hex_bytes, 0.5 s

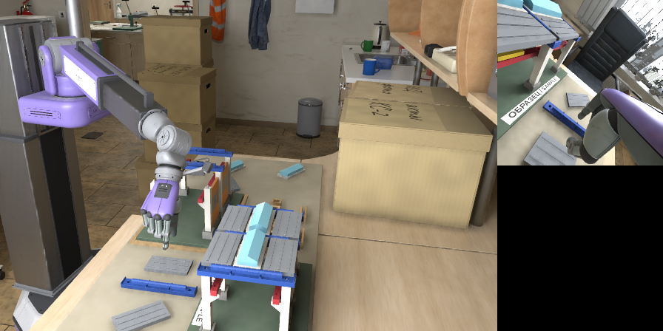R -176 552 875, 0 100 3, -18 3 -98, 19, tips 15 21 122, 15 74 123, 6 36 87, -8 32 78, -18 32 71. Base. Camera 673, 1 38 92, 100 -2 0

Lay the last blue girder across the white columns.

788A34AAA800800800CC0800800800800800800800800800800800800800800800800800800
